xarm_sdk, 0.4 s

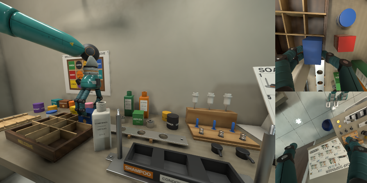R 476 -305 427, 0 1 -100, 0 100 1, 126, tips 0 -75 146, 12 74 147, -12 74 147. L 353 466 87, -1 1 -100, 94 33 -1, 44, tips 0 8 145, 12 -53 146, -12 -53 146. Base. Head 40 8. Camera 179 60 220, 76 64 -14, 64 -77 0
right.set_servo_cartesian([476.1, -304.9, 426.7, 179.7, 0.2, 179.9])
right.set_gripper_position(850)
right.move_thumb(0.0, -74.9, 145.6)
right.move_index(11.5, 73.6, 146.7)
right.move_middle(-11.5, 73.6, 146.7)
left.set_servo_cartesian([353.3, 466.1, 87.5, -179.7, -0.6, 109.5])
left.set_gripper_position(298)
left.move_thumb(0.0, 8.5, 144.5)
left.move_index(11.5, -52.8, 146.1)
left.move_middle(-11.5, -52.9, 146.0)
base.move(0.0, 0.0, 0.0)
head.move(40.1, 8.1)

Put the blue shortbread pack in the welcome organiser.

right.set_servo_cartesian([475.9, -304.9, 426.8, 179.7, 0.2, 179.9])
left.set_servo_cartesian([353.6, 466.0, 65.2, -179.8, -0.6, 109.5])
left.set_gripper_position(195)
left.move_thumb(0.0, 4.3, 142.5)
left.move_index(11.5, -49.2, 146.3)
left.move_middle(-11.5, -49.2, 146.2)
